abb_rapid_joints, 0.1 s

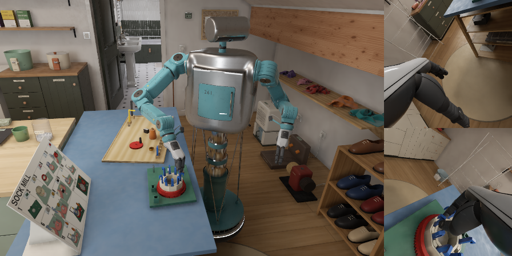R joints 58 29 -72 89 52 -48 12, 520 -51 107, 4 6 -100, 68 73 7, 0, tips 15 35 124, 17 55 125, 6 45 63. L joints -45 14 34 144 38 -73 -4, 192 365 90, -14 -3 -99, -99 -5 14, 96, tips 15 12 123, 21 -106 124, 4 -106 125. Torso joints 392. Base. Camera 1375 311 794, -84 -30 -45, -34 94 1
T_ROB_R: MoveAbsJ [58.2,29.1,-72.3,89.0,52.2,-47.5,11.6], vmax, fine, tool0;
T_ROB_R: g_MoveTo 0.1;
T_ROB_R: Set_thumb [15.3,34.8,123.8];
T_ROB_R: Set_index [16.5,54.8,125.4];
T_ROB_R: Set_middle [6.3,45.0,63.2];
T_ROB_L: MoveAbsJ [-45.1,14.1,34.4,143.8,38.4,-72.9,-4.3], vmax, fine, tool0;
T_ROB_L: g_MoveTo 96.0;
T_ROB_L: Set_thumb [15.1,12.0,123.1];
T_ROB_L: Set_index [21.2,-105.6,124.2];
T_ROB_L: Set_middle [4.1,-106.2,125.3];
Set_torso [392.4];
Set_base [0.0,0.0,0.0];

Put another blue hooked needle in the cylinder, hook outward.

T_ROB_R: g_MoveTo 1.4;
T_ROB_R: Set_thumb [15.1,33.9,123.8];
T_ROB_R: Set_index [16.3,55.6,125.5];
T_ROB_R: Set_middle [6.3,45.0,63.1];
